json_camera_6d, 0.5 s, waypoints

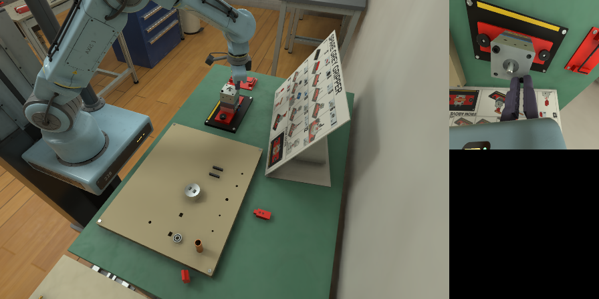R 44 -229 850, 2 63 77, -7 -77 63, 7. Base. Camera 602, -2 -64 -77
{"arm": {"position": [0.044, -0.229, 0.850], "rotation": [-0.997, 0.068, -0.029, -0.071, -0.770, 0.634], "gripper": 0.007}, "base": [0.000, 0.000, 0.000]}

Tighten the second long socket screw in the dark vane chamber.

{"arm": {"position": [0.046, -0.230, 0.847], "rotation": [-0.569, -0.626, 0.534, 0.822, -0.447, 0.352], "gripper": 0.000}, "base": [0.000, 0.000, 0.000]}
